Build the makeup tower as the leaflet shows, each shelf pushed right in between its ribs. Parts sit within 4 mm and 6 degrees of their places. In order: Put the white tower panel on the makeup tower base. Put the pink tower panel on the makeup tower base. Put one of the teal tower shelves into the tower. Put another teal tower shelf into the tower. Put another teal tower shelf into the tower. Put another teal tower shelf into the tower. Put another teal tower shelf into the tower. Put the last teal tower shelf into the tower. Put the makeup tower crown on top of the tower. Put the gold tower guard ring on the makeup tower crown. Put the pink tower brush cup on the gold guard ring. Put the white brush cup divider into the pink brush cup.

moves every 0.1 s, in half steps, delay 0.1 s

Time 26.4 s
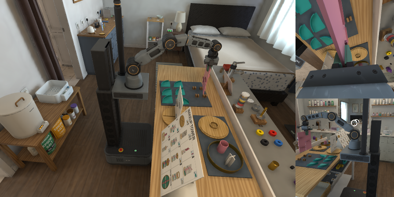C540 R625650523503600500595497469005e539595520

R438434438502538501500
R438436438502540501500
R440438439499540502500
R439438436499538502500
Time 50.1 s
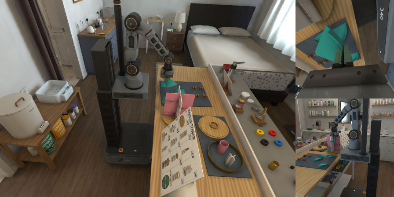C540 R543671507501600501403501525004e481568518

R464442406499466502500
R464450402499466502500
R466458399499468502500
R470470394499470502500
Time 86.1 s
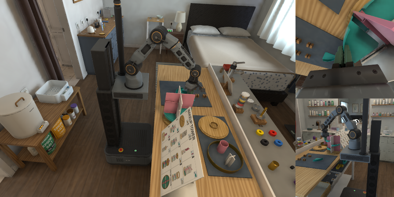C540 R587681481500600500423500436004e522582503

hold
hold
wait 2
R496500499
R491500496
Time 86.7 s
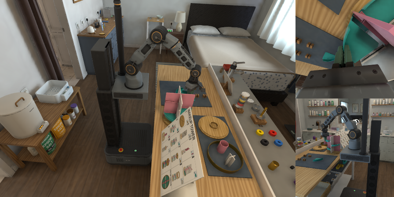C540 R587681480500600500423500436004e521582503

R490500493
R488500492
R488500492
R489500491
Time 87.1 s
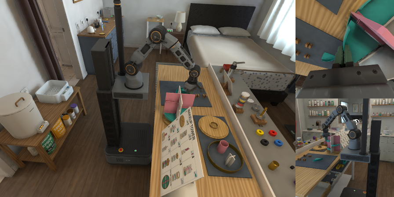C540 R585681479500600500423500436004e521581503

R491500492
R491502492
R488502492
R488504492
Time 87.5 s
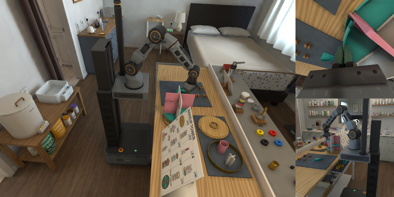C540 R583681477500600500423500436004e519581502

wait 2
R500502500500500500500
hold
R502502501
hold
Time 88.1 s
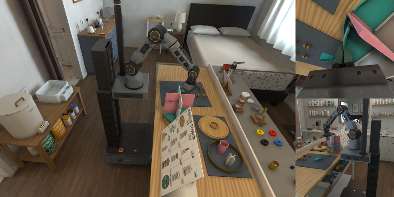C540 R582681477500600501423500436004e519581502

hold
hold
hold
R500500500501500498522
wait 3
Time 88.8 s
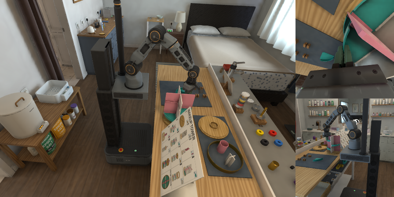C540 R582681477500600501423501436008e519581502

hold
hold
hold
hold
R500490500
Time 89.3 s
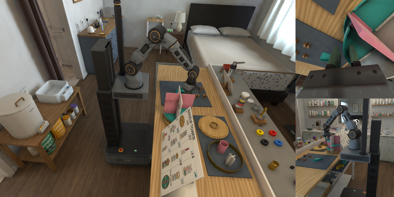C540 R582681477500600501423501436026e519581502

R500472500
R499456504498502499500
R499450512499506502500
R502462533499516502500
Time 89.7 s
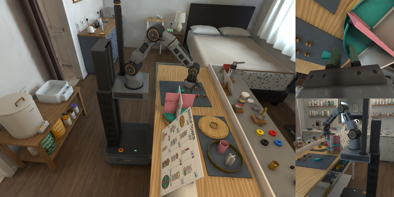C540 R582673478500600500422500437026e515578504

R504488560500530500500
R501516585500546500500
R499534603500558500500
R501546611500564500500
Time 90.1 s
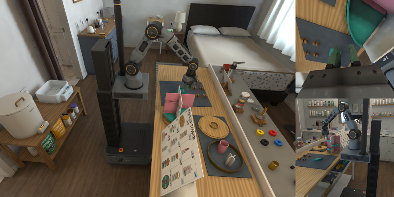C540 R582673491500600500409500458026e514577508

R499556610501566498500
R498562609501566498500
R499564607501566498500
R499564610502566501500
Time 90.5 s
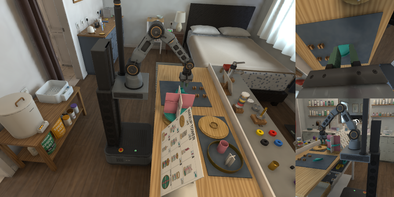C540 R582685514500600500400500503026e518578515

R500564608502566501500
R499566607501566498500
R498568604501566498500
R499568595501560498500
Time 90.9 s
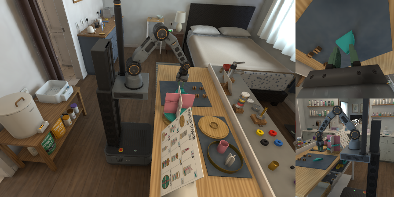C540 R581699536500600500412500548026e526583525

R500568577503548499500
R500562550503532499500
R502550523
R501534506
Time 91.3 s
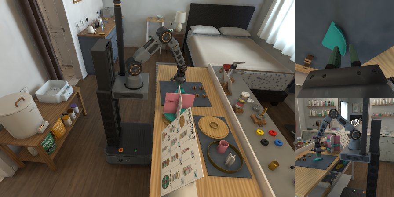C540 R581712550500600501431499572026e534592535

R500518500500500500500
R500508500
hold
hold
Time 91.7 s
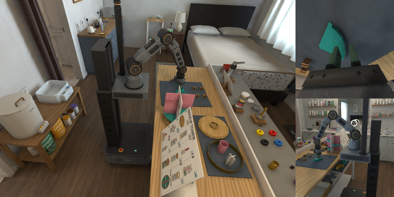C540 R581715551500600501431499572026e536595536

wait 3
R501510498
R499522497500502500500
R498530499
R500530500
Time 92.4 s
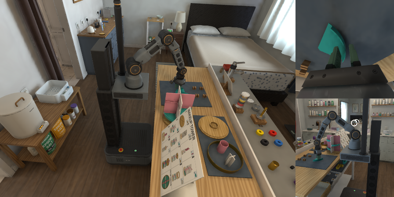C540 R581719550500600501432499573026e538597536

R502524501
R500518500
R500508500
hold
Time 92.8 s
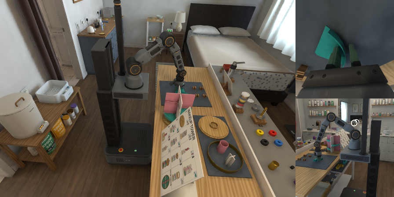C540 R581723551500600501432499573026e540600537

hold
R500500500501500498474
hold
R500500500500500500500
hold
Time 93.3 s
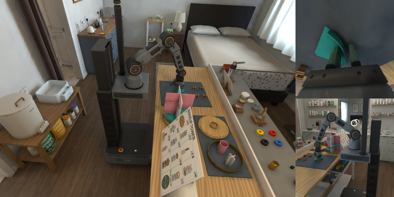C540 R581723551501600501432500573026e540600537

hold
hold
hold
hold
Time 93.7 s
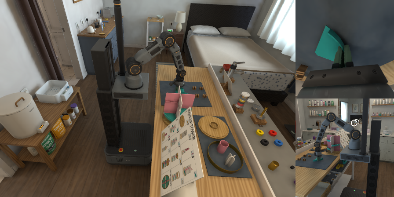C540 R581723551500600501432500573004e540600537

R499490497
R499472497
R498448492500496500500
R495428478500490500500
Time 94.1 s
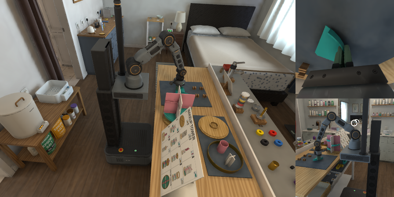C540 R581718550501600501431500572004e538596536

R493416457500482500500
R489414440499474502500
R487416429499468502500
R486418424499464502500
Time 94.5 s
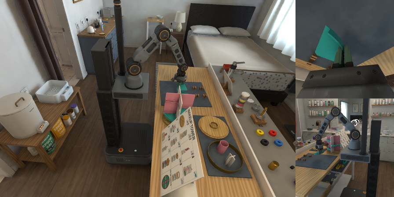C540 R579702541500600501421500562004e530587530

R485420421500464500500
R485420418498464499500
R485422418497466501500
R485422418499466502500
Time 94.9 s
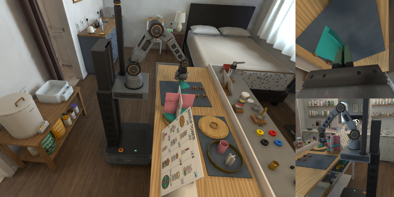C540 R576686524501600501408500540004e517577521

R486422419499464502500
R486424419499464502500
R481426416499464502500
R478432414500464500500
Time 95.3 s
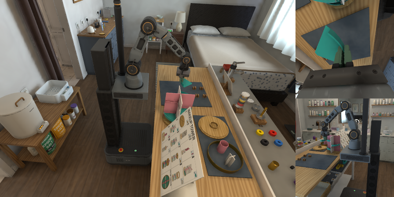C540 R573670507500600501401500515004e505572516

R471442409500464500500
R467454404497466501500
R460466401497466501500
R452478399499466502500
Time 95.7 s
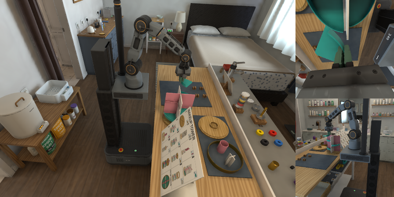C540 R566658486500600501401501487004e495570512

R446490400500468500500
R444496400500468500500
R443500402499470502500
R440502403499470502500
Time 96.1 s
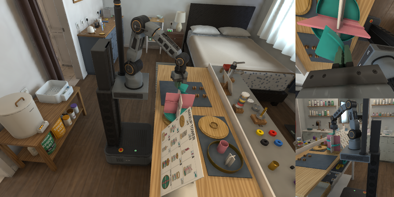C540 R555656465500600501406501465004e493569509

R439506404499470502500
R438512406500470500500
R445530416500472500500
R459552432498474499500
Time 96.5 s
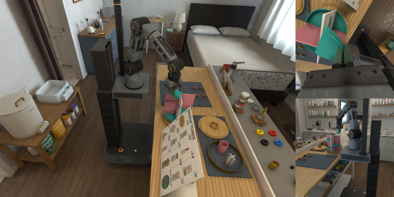C540 R543659446501600501416501446004e493571503

R479574460497480501500
R498592484499484502500
R510590499500490500500
R511568505500494500500
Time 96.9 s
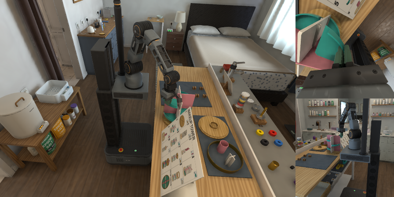C540 R541675441500600501423500437004e499574494

R508538506
R505518503
hold
hold
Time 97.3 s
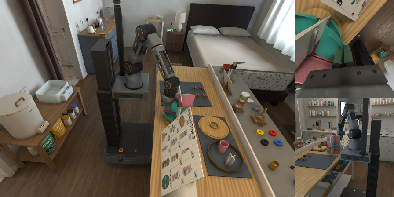C540 R542681442500600501423500436004e501576491

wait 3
R500500500
hold
hold
R503500502
R506498506500498500500
R509498508
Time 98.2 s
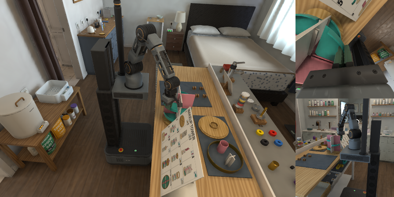C540 R542681442500600501423500436004e501576491

R511498509
R511500509
R511500509
R509502508
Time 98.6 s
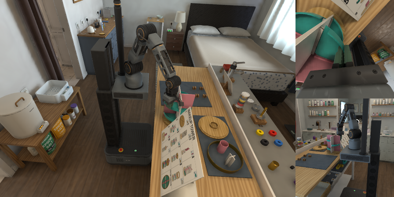C540 R544681444500600500424500435004e502576492

R510502507
R512504508
R511504509
R507504507
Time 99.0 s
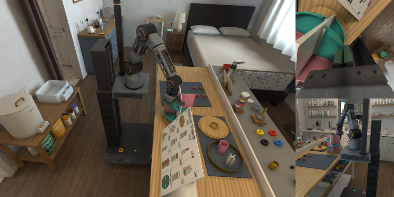C540 R546680445500600501424500435004e502576493

hold
hold
R502502501
R500502500
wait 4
R502504501
R503506502
R504506505
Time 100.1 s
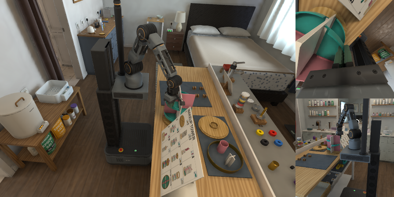C540 R546681445500600501424501435004e503576492

R506506506
hold
R506504506
R503504502
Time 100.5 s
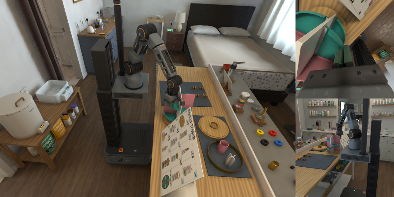C540 R546681446500600501424500435004e503576493

R500502500
R498502499
hold
hold
hold
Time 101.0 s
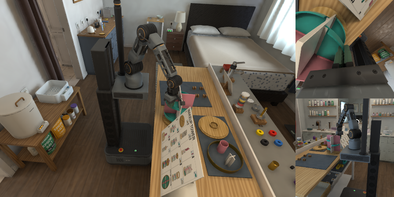C540 R546681446500600501424501435004e503576493

hold
R500502500500500500522
hold
hold
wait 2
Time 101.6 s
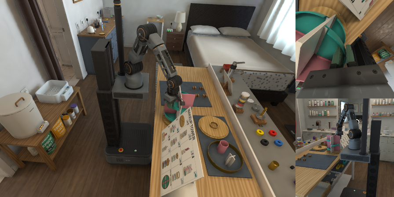C540 R546681446500600501424501435021e503576492

hold
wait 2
R498490499
R498476499
R500456500
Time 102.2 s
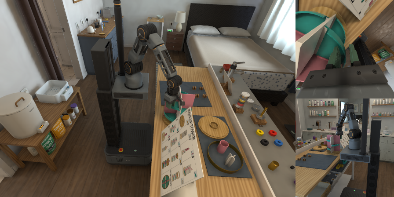C540 R546680446500600501424501435026e502576493

R500438500
R501424498
R500416500
R500426500
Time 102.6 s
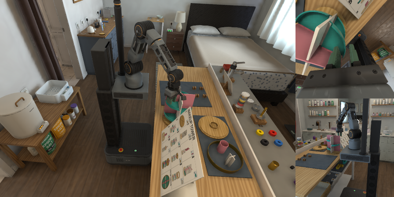C540 R546666446500600501424501435026e496572499

R500444500
R501468498
R501486498
hold
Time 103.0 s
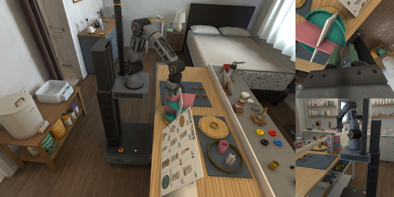C540 R546656446500600501424501435026e494571502

R500500500
hold
B497500497
B490500489
B478500476
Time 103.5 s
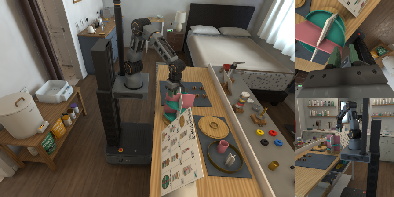C540 R544656445500600501423501436026e492571502

R496500499498502499500 B466501462
B455502451
R496498499 B447503442
B440504436
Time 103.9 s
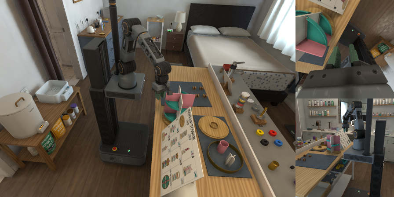C540 R521656438500600500416500445026e479571501

B435504431
B431505428
R497500501 B431505428
B432505428
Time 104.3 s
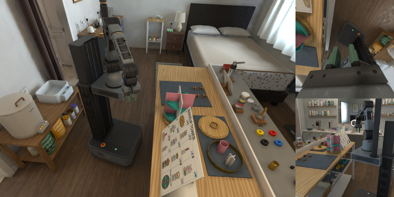C540 R470656431501600500406501466026e441571503

B436504434
B442504439
B449503447
R504500501 B458502457
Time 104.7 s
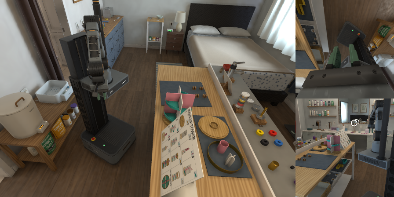C540 R429656435501600500401501484026e414571511

B469501470
B481501481
B492501490
R504500498 B499501487
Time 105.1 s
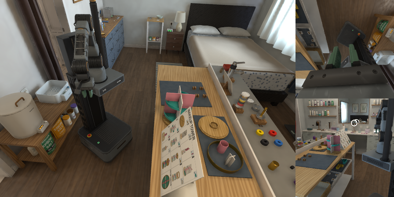C540 R415656439501600500401501490026e405571515

B501501471
R500500500 B501501450
R496500499 B500501437
B500501433
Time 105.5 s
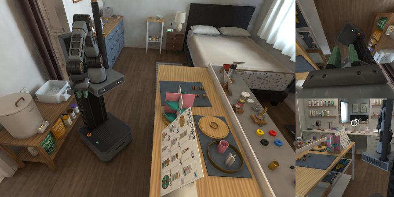C540 R406656437500600500400500499026e402571514

B500501436
B500501446
B500501460
B501501480
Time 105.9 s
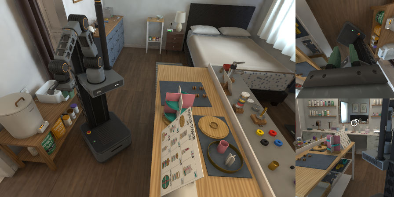C540 R385656436501600500402501517026e395571512

R502500501 B504501491
B512501490
R503500499 B523500476
R502502497 B534499459
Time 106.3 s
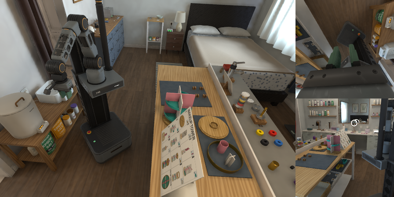C540 R385655433501600499402501520026e397571508

R501502496 B543498445
B551497437
R498500499 B558496430
B564495423
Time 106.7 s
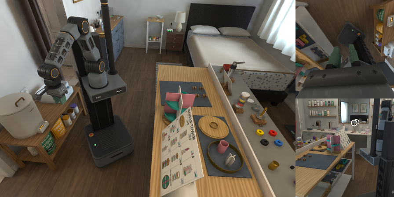C540 R379656418500600499406501535026e403571491

B569494420
B571494419
B572493420
B570493423
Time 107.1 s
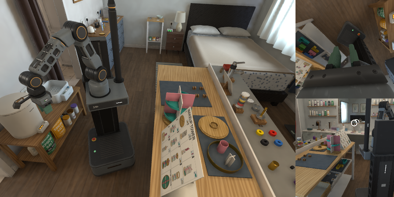C540 R366656399500600500417500555026e405571465

B567494428
B562495436
B556495444
B548496451
